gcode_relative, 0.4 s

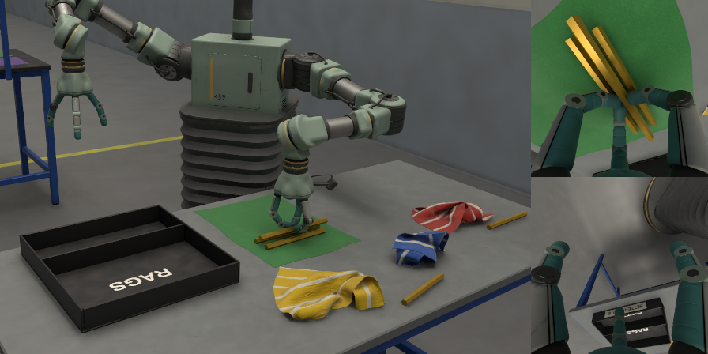R 414 -347 190, 0 0 -100, 0 100 0, 142, tips 0 -82 147, 71 41 147, -71 41 147. L 521 274 25, 0 0 -100, 66 75 0, 6, tips 0 20 133, 5 -3 135, -6 -3 134. Base. Camera 1883 512 655, -92 -21 -34, -24 97 4

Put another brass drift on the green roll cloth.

T2 G91 G1 X-2.1 Y-0.3 Z-5.9 A0.0 B0.0 C0.0 S2.1
